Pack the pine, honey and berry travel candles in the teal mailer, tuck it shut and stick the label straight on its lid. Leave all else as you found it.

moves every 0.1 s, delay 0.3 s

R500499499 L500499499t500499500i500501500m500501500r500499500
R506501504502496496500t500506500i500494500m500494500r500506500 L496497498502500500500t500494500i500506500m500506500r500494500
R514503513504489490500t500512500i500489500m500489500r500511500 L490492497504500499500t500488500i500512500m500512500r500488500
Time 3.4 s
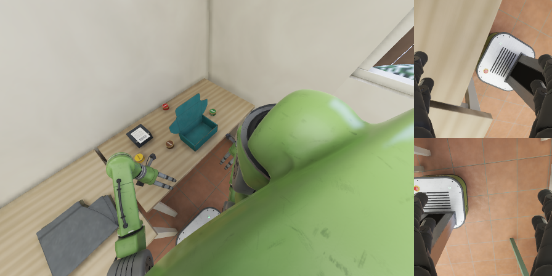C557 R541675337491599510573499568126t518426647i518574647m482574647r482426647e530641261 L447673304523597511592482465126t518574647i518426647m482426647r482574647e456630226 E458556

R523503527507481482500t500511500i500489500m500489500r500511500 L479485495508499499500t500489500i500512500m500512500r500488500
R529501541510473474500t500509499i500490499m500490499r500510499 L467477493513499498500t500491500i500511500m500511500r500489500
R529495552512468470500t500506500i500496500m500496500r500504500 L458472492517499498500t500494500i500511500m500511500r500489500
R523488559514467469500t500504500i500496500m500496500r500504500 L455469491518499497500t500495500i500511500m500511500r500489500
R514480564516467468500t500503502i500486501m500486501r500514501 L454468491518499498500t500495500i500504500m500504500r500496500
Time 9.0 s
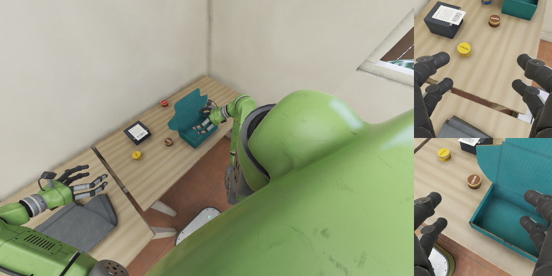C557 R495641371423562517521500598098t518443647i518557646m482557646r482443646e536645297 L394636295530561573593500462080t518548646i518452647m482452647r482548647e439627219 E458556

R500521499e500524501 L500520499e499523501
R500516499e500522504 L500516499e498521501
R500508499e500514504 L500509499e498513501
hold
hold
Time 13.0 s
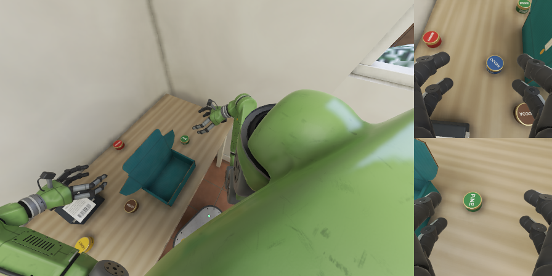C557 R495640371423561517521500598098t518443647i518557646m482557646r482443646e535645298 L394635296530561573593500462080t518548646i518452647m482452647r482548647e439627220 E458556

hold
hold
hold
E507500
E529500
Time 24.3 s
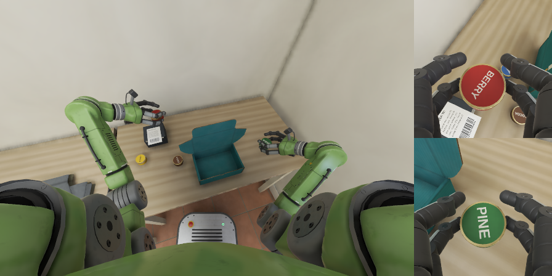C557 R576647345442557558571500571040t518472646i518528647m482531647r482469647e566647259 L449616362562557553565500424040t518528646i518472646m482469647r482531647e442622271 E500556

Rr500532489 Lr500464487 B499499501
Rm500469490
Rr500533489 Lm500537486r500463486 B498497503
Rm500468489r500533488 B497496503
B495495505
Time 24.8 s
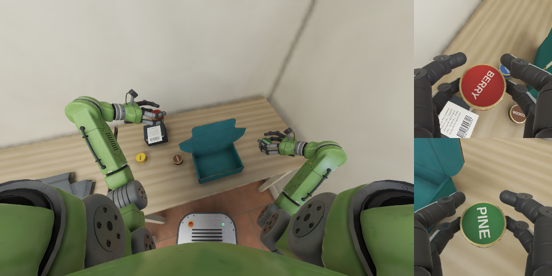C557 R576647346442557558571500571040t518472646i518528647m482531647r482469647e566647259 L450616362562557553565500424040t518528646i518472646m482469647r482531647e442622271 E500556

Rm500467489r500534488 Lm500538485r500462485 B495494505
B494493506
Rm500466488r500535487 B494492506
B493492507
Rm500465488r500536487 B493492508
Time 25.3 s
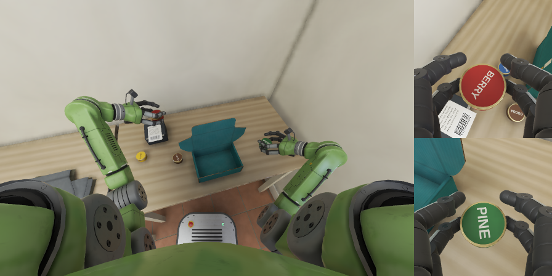C557 R576647345442557558571500571040t518472646i518528647m482531647r482469647e566647258 L450616361562557553565500424040t518528646i518472646m482469647r482531647e442622271 E500556

Rm500465487r500536486 B493492508
Rm500464487 Lm500539485r500461485 B493492507
Rr500537486 B493493506
Rr500537485 Lm500539484r500461484 B494494506
Rm500463486r500538485 B495494506
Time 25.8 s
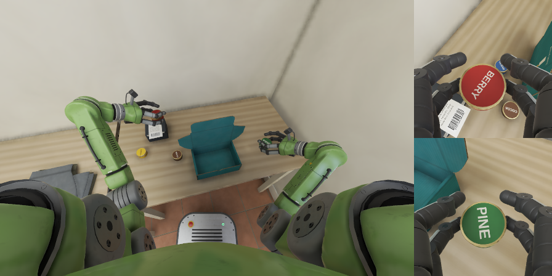C557 R576647345442557558571500571040t518472646i518528647m482531647r482469647e566647259 L450616362562557553565500424040t518528646i518472646m482469647r482531647e442622271 E500556

B496495505
Rm500462486 B497496503
Rm500462485r500539484 B498497502
Rm500461485
B499499501
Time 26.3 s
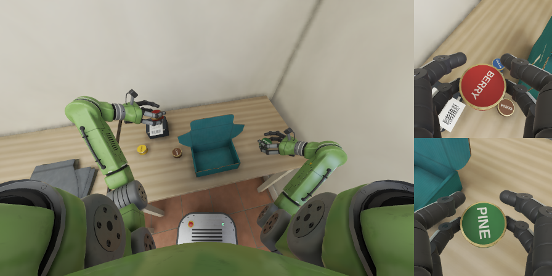C557 R576647346442557558571500571040t518472646i518528647m482531647r482469647e566647259 L450616362562557553565500424040t518528646i518472646m482469647r482531647e442622271 E500556

B499499501
Rm500461484 B497498502
B496496504
B495495505
B495494506
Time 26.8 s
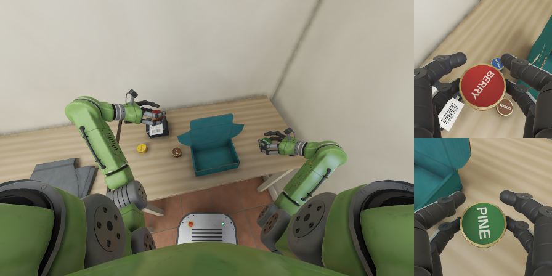C557 R576647345442557558571500571040t518472646i518528647m482531647r482469647e566647258 L450616362562557553565500424040t518528646i518472646m482469647r482531647e442622271 E500556

B494493506
B494492507
B493492507
B493492507
B493492507
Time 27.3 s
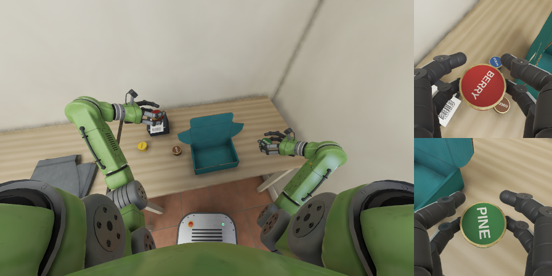C557 R576647345442557558571500571040t518472646i518528647m482531647r482469647e566647259 L450616362562557553565500424040t518528646i518472646m482469647r482531647e442622271 E500556

B493492507
B494493507
B494493506
B495494505
B496495504
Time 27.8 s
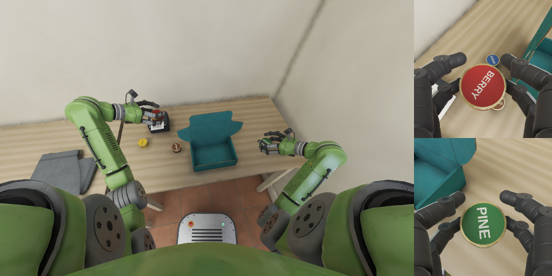C557 R576647345442557558571500571040t518472646i518528647m482531647r482469647e566647259 L450616362562557553565500424040t518528646i518472646m482469647r482531647e442622271 E500556

B497497503
B498498502
hold
B499499501
B499498502
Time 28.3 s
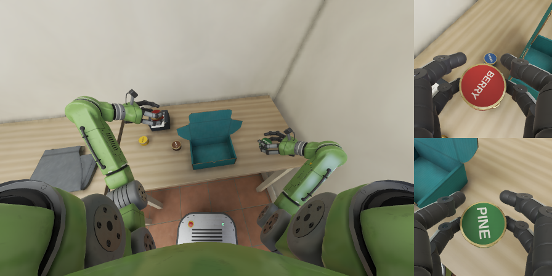C557 R576647346442557558571500571040t518472646i518528647m482531647r482469647e566647259 L449616362562557553565500424040t518528646i518472646m482469647r482531647e442622272 E500556

B498497503
B496496504
B495495504
B494494505
B494493506
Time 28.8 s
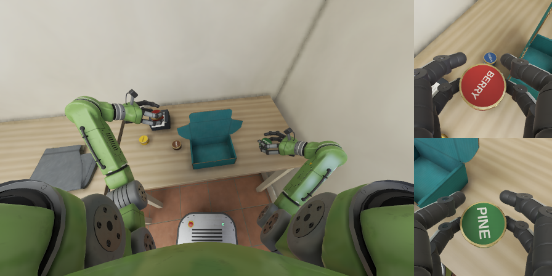C557 R576647345442557558571500571040t518472646i518528647m482531647r482469647e567647258 L450616362562557553565500424040t518528646i518472646m482469647r482531647e442622271 E500556

B493492507
B494492508
B493492508
B493492507
B493492507
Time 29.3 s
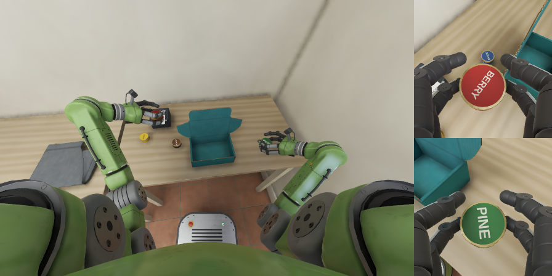C557 R576647345442557558571500571040t518472646i518528647m482531647r482469647e566647259 L450616362562557553565500424040t518528646i518472646m482469647r482531647e442622271 E500556

B494492507
B494493506
B495494505
B495495504
B497496504
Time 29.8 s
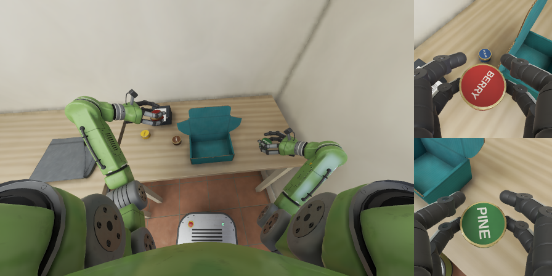C557 R576647346442557558571500571040t518472646i518528647m482531647r482469647e566647259 L450616362562557553565500424040t518528646i518472646m482469647r482531647e442622271 E500556

B498497503
hold
B499499500
B498499501
B497498502
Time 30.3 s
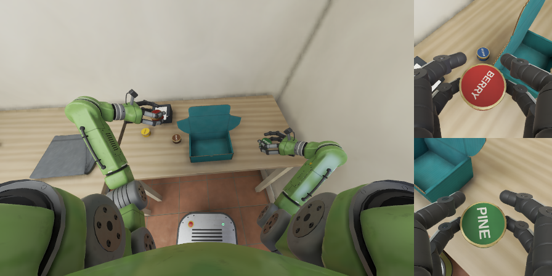C557 R576647346442557558571500571040t518472646i518528647m482531647r482469647e566647259 L449616362562557553565500424040t518528646i518472646m482469647r482531647e442622271 E500556

B497496504
B496495504
B495494505
B494493506
B494492507
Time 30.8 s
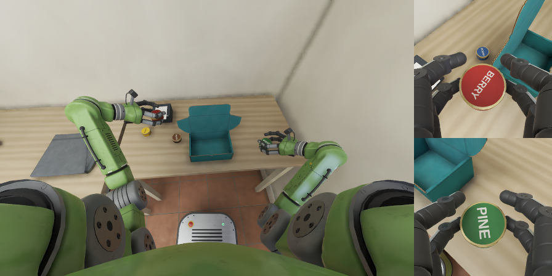C557 R576647345442557558571500571040t518472646i518528647m482531647r482469647e566647258 L450616362562557553565500424040t518528646i518472646m482469647r482531647e442622271 E500556

B493492507
B493492507
B493492508
B493492508
B493493507
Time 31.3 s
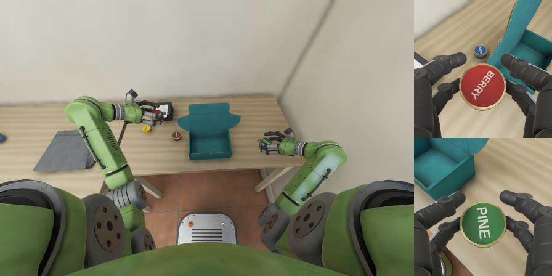C557 R576647345442557558571500571040t518472646i518528647m482531647r482469647e566647258 L450616362562557553565500424040t518528646i518472646m482469647r482531647e442622271 E500556

B494493506
B495494505
B496495505
B496496504
hold
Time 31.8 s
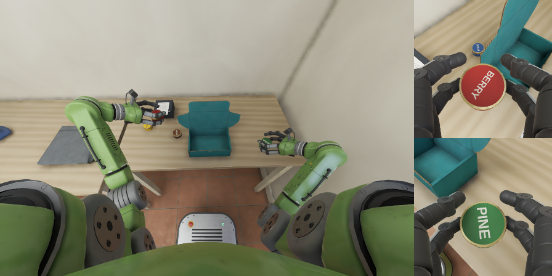C557 R576647346442557558571500571040t518472646i518528647m482531647r482469647e566647259 L450616362562557553565500424040t518528646i518472646m482469647r482531647e442622271 E500556

B498498501
hold
B498498502
B497496504
B495494505
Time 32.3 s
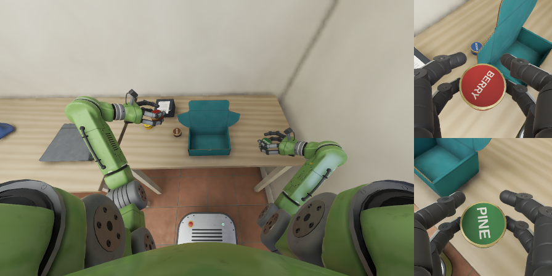C557 R576647346442557558571500571040t518472646i518528647m482531647r482469647e566647259 L449616362562557553565500424040t518528646i518472646m482469647r482531647e442622271 E500556

B494493506
B494493506
B494493507
B495494505
B496496504
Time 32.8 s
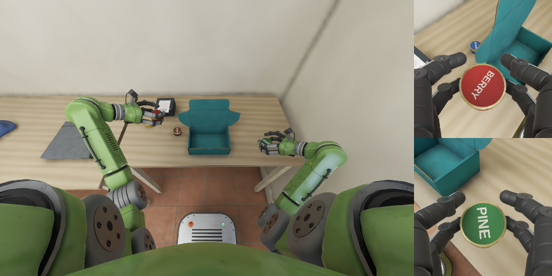C557 R576647345442557558571500571040t518472646i518528647m482531647r482469647e566647258 L450616361562557553565500424040t518528646i518472646m482469647r482531647e442622271 E500556

hold
hold
hold
L504505499500503500500
L510511499500506500500
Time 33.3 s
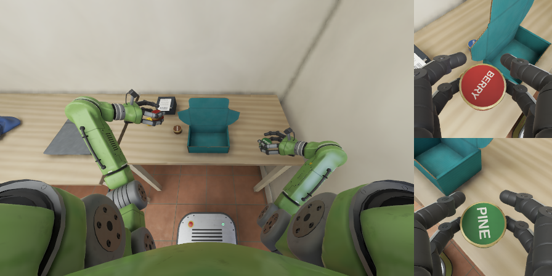C557 R576647346442557558571500571040t518472646i518528647m482531647r482469647e566647259 L449616362562557553565500424040t518528646i518472646m482469647r482531647e441622272 E500556

L519520499500512500500
L525528499500516500500
L530534499500519500500
L531536499500520500500
L532536500500520500500
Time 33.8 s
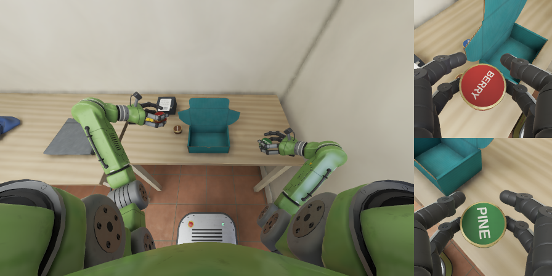C557 R576647345442557558571500571040t518472646i518528647m482531647r482469647e566647259 L454621362567557548558500419040t518528646i518472646m482469647r482531647e443623272 E500556

L532536500500520500500
L531534499500519500500
L528531499501518500500
L521524499501514500500
L514516499500509500500
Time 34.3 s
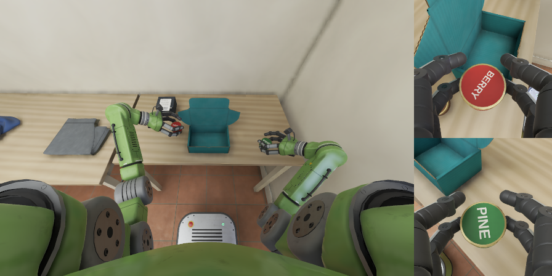C557 R576647345442557558571500571040t518472646i518528647m482531647r482469647e566647258 L470639361579557522527500404040t518528646i518472646m482469647r482530647e445625278 E500556

L507507499500504500500
hold
hold
hold
hold
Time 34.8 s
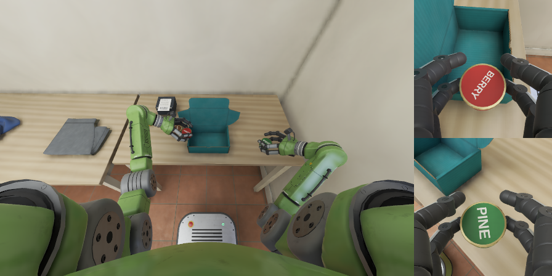C557 R576647345442557558571500571040t518472646i518528647m482531647r482469647e566647258 L480650361582557504505500400040t518528646i518472646m482469647r482530647e447625284 E500556

L507500500
L516502500
L529503501
L539504502
L547504502
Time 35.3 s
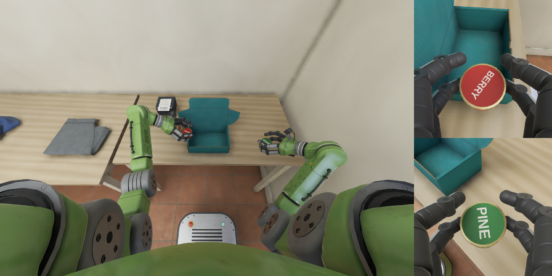C557 R576647345442557558571500571040t518472646i518528647m482531647r482469647e566647258 L481651361582557504505500400040t518528646i518472646m482469647r482530647e447626284 E500556

L550505502
L551506503
L548507503
L543511503
L535516503
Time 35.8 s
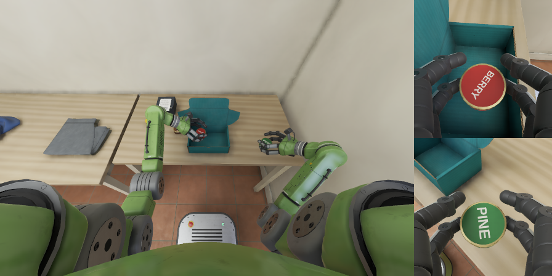C557 R576647345442557558571500571040t518472646i518528647m482531647r482469647e566647258 L502653363582557504505500400040t518528646i518472646m482469647r482530647e454628284 E500556

L525524504
L517529504
L510531502
L506529501
L502526500
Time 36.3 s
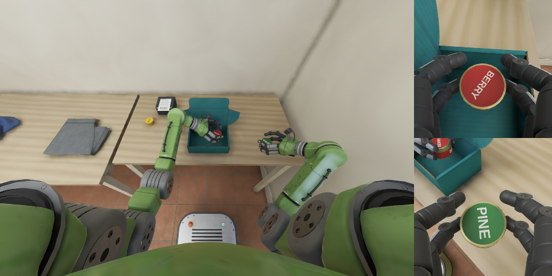C557 R576647345442557558571500571040t518472646i518528647m482531647r482469647e566647258 L522661365582557504505500400040t518528646i518472646m482469647r482530647e461629286 E500556

L500519499
L499511499
L499506499
hold
hold
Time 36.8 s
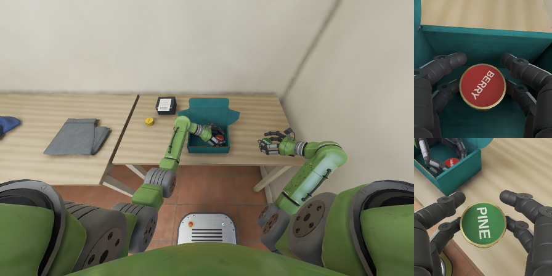C557 R576647345442557558571500571040t518472646i518528647m482531647r482469647e566647258 L526675366582557504505500400040t518528646i518472646m482469647r482530647e462631288 E500556

hold
hold
hold
L499500498
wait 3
Lt500511500i500493500m500493500r500507500
Lm500492501r500508501
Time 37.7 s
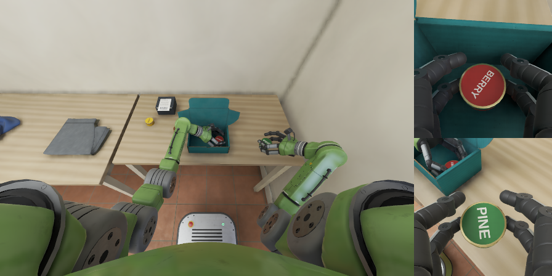C557 R576647345442557558571500571040t518472646i518528647m482531647r482469647e566647258 L526677366582557504505500400040t518528646i518472646m482469647r482530647e462631288 E500556

Lt500509500i500493500m500492501r500508501
Li500493500m500492500r500508500
Lm500492500r500508500
hold
hold
hold
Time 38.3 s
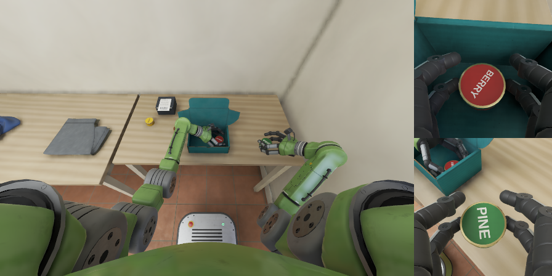C557 R576647345442557558571500571040t518472646i518528647m482531647r482469647e566647258 L525677366582557504505500400058t518539647i518465647m482462647r482537647e462631288 E500556

hold
R494500501500497500500 L499494499
R488500504500494500500 L498486499e500501500
R478500508500490500500 L496474499m500504499r500496499e499499499
R470501511500486500500 L492464498e497497498
R465501512500483500500 L485459496e495496498
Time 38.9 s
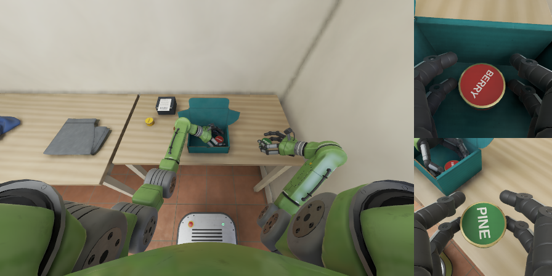C557 R576647345442557558571500571040t518472646i518528647m482531647r482469647e566647259 L525677366582557504505500400062t518539647i518461646m482458647r482542647e462631287 E500556

R463502513500482500500e502497511 L477460495r500499500e492494498
R463501514500481500500e503495524 L466468494
R463502514500481500500 L457477493
R462501515500481500500 L449485492
R462501514500482500500 L446488493
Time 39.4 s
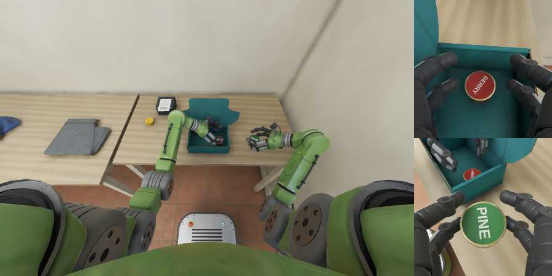C557 R560649351429557541550500587040t518472646i518528647m482531647r482469647e567645266 L520660365582557505506500400062t518539647i518461646m482461646r482539646e460631285 E500556

R464501514500483500500 L445491494
R467501512500484500500 L446492495499499500500
R475501509501487500500 L447494497499494501500
R483500505501491500500 L448498500499490502500
R492499502 L450501504499486502500
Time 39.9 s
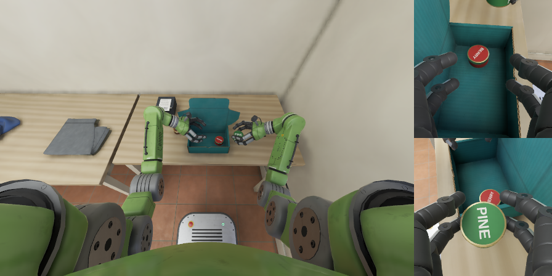C557 R541650358419557515519500598040t518472646i518528647m482531647r482469647e567641280 L495652361582557505506500400062t518539647i518461646m482461646r482539646e452629282 E500556

L452502506499483502500
L452504507499481503500
L452503508500481503500
L453504508499481503500
L453504508499481502500
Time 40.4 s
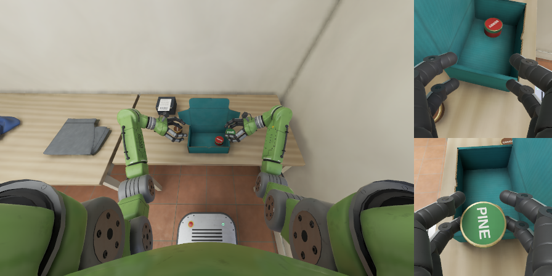C557 R533651360418557504505500600040t518472646i518528647m482531647r482469647e566638286 L469651363578559520525499403062t518539647i518461646m482461646r482539646e445628278 E500556

L455504507499482502500
L458503507500483503500
L468501505500487503500
L479500503500491502500
L491500501500495501500
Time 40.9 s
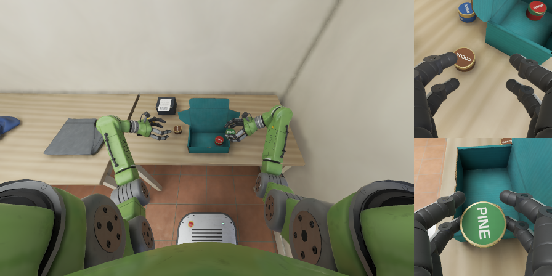C557 R533651360418557505505500600040t518472646i518528647m482531647r482469647e566638286 L444653368565562542555499417062t518539647i518461646m482461646r482539646e440629275 E500556

L497500500
hold
hold
hold
hold
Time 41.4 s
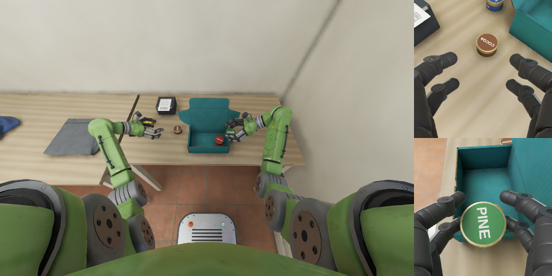C557 R533651361418557505505500600040t518472646i518528647m482531647r482469647e566638286 L434654370557564551567500426062t518539647i518461646m482461646r482539646e438630274 E500556

L501499499
R501499498 L502499499
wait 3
R493500500 L497500502500499500500t500506500i500494500m500495500r500505500
R484501501 L494501506500497500500t500511500i500488500m500489500r500511500
R470503502 L488504512500495500500t500516500i500484500m500484500r500516500
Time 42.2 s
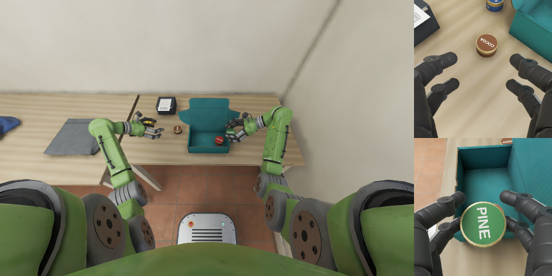C557 R533651360418557505505500600040t518472646i518528647m482531647r482469647e566638286 L434654370557564551567500426062t518539647i518461646m482461646r482539646e439630273 E500556

R460504503 L484506517500493500500t500512500i500487500m500487500r500513500
R453505503 L481507521499491500500t500507500m500492500
R450505503 L480508522499491501500
R449506503 L479507522500491501500
R451507504 L480507522500490501500
